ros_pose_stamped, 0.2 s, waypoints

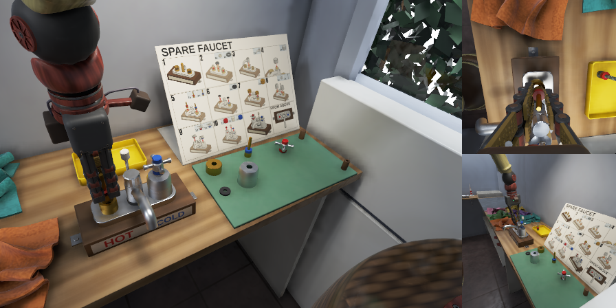R 440 384 979, 9 4 -99, 93 36 10, 18. Camera 57 256 1350, 76 -20 -62, -19 -98 9
pose: {position: {x: 0.4401, y: 0.3843, z: 0.9790}, orientation: {x: 0.565, y: 0.823, z: 0.041, w: 0.029}}
gripper: {position: 0.0178}

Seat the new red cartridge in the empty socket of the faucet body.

pose: {position: {x: 0.4380, y: 0.3837, z: 0.9765}, orientation: {x: 0.565, y: 0.822, z: 0.055, w: 0.038}}
gripper: {position: 0.0122}
